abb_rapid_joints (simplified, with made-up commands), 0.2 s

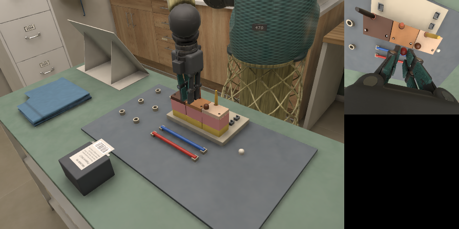R joints 144 8 20 110 -28 -40 52, 690 -103 172, 1 1 -100, 30 96 1, 17. Torso joints 648. Base. Camera 1342 215 618, -70 -42 -58, -45 89 -10
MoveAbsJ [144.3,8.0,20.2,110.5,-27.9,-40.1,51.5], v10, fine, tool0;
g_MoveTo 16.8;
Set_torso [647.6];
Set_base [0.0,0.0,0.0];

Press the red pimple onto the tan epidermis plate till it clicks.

MoveAbsJ [145.6,9.7,19.4,113.0,-29.5,-39.7,51.9], v150, fine, tool0;
g_MoveTo 9.1;
